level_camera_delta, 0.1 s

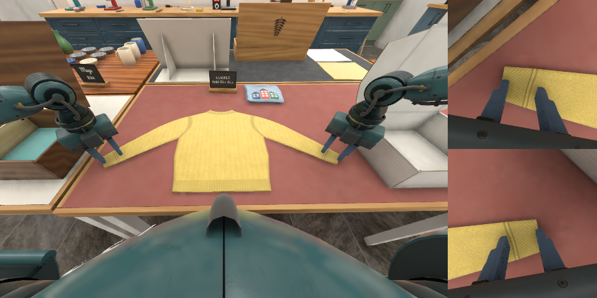R 345 362 302, -1 100 0, 76 1 -64, 38. L -352 361 291, 0 100 1, 75 0 66, 38. Base. Head 0 49. Camera 381, 0 75 66, 100 0 0

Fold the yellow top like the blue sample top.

R500502500 L500502501
